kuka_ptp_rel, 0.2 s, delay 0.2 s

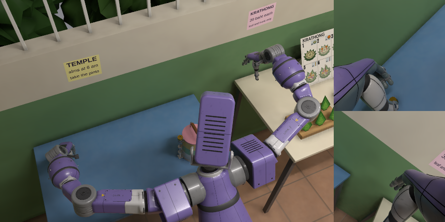R joints 13 114 34 80 108 -67 4, 544 -466 295, 0 0 -100, 100 0 0, 96, tips 15 -12 123, 21 106 124, 4 106 125, -13 107 122. L joints 140 73 -117 67 118 -47 -33, 576 504 65, -1 0 -100, -96 28 1, 37, tips 15 -21 124, 23 -73 125, 6 -73 125, -10 -40 66. Torso joints 302. Base. Camera -403 379 1502, 57 -23 -79, -40 -92 -2

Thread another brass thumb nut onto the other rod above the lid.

R: PTP_REL {A1 0.04, A2 -0.01, A3 -0.02, A4 0.08, A5 -0.04, A6 0.00, A7 0.07}
L: PTP_REL {A1 -0.39, A2 -0.14, A3 0.06, A4 -0.58, A5 0.11, A6 0.19, A7 0.42}
L: GRIP(36.7)
